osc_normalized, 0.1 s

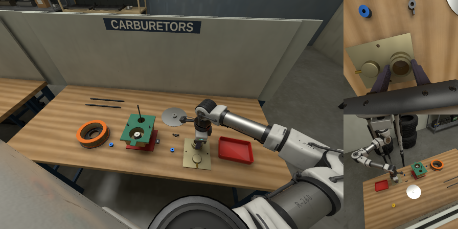R 637 84 40, 0 1 -100, 94 33 1, 47. Base. Head 26 47. Camera 242 35 639, 61 30 -73, 44 -90 0

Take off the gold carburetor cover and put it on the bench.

[0.000, 0.002, -0.008, 0.000, 0.000, 0.000, -0.04, 0.000, 0.000, 0.000, 0.000, 0.000]
